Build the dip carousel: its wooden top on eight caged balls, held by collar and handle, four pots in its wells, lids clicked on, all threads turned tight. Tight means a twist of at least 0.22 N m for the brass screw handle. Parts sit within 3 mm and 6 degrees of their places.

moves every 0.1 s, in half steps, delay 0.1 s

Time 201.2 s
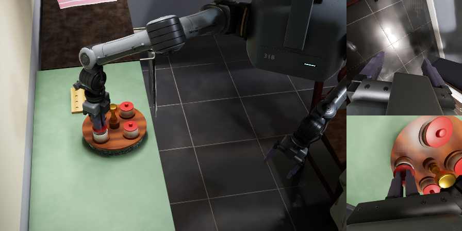C542 R433804569500600500548500588012e493694549 L596852561455589488419465546094e682777628

hold
hold
R498506500
R498512500
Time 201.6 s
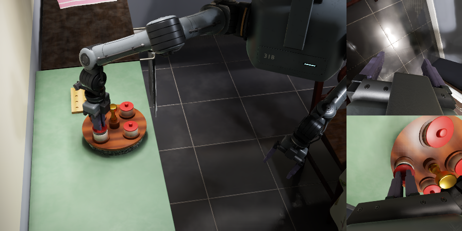C542 R433804569500600500548500588012e493694548 L596852561455589488419465546094e682777628

R500514502
R500514502
R500516500
R500518500
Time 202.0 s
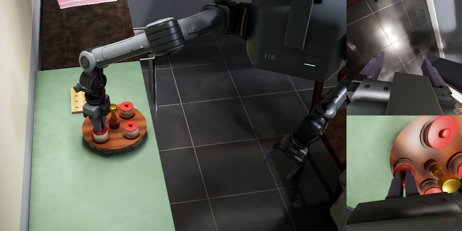C542 R433807569500600500548500588012e492696549 L596852561455589488419465546094e682777628

R502516500
R504518500
R504516498
R504514498
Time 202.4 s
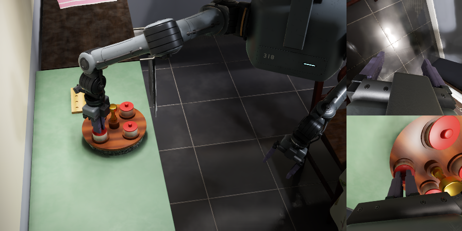C542 R432808569500600500549500587012e491697549 L595852561455588488419465546094e682777628

R504506498
R504500498
hold
R500498500
